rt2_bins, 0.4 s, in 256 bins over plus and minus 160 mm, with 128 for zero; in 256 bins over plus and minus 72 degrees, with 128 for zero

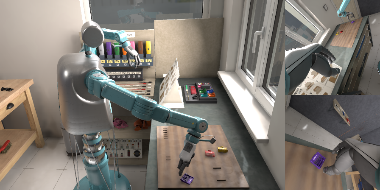R 360 -603 69, -10 10 -99, -83 -56 3, 37, tips 15 11 125, 15 83 125, 6 43 74. L 372 160 353, 0 0 -100, -58 82 0, 30, tips 15 -24 125, 21 -69 125, 4 -69 125. Base. Camera -77 -1343 878, 29 85 -44, 94 -34 -5

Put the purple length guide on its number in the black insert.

0 129 128 128 128 128 128 155 128 128 128 128 128 128 128 128 128 128 128 128 128 128 128 176 128 128 128 128 128 128 128 128 128 128 128 128
